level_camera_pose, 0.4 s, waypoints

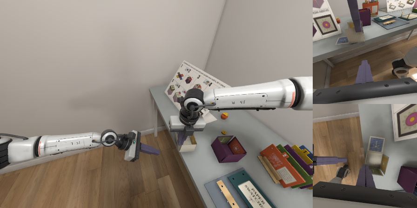R 115 468 260, -2 100 0, 100 2 4, 0. L 3 554 249, 79 61 3, 4 0 -100, 0. Base. Camera 1314, 0 65 76, 100 0 0
R529617315498600500600502504000 L501639312579561503504500400000 B500500500

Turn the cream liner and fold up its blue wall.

R530617313498600500596502528000
